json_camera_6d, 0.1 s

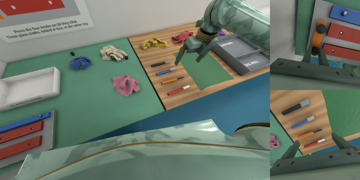R 273 -150 465, 0 47 88, 98 -15 8, 110. L -633 284 344, 0 46 89, 94 -30 15, 23. Base. Head -10 62. Camera 1282, 0 -47 -88
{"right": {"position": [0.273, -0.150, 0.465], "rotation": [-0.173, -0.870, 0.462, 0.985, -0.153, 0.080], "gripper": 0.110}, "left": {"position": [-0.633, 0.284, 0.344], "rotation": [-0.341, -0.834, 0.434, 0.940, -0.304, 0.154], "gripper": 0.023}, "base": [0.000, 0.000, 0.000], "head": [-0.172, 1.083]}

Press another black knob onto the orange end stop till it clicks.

{"right": {"position": [0.273, -0.150, 0.465], "rotation": [-0.172, -0.871, 0.461, 0.985, -0.153, 0.079], "gripper": 0.110}, "left": {"position": [-0.633, 0.284, 0.343], "rotation": [-0.340, -0.834, 0.434, 0.940, -0.304, 0.153], "gripper": 0.044}, "base": [0.000, 0.000, 0.000], "head": [-0.172, 1.083]}
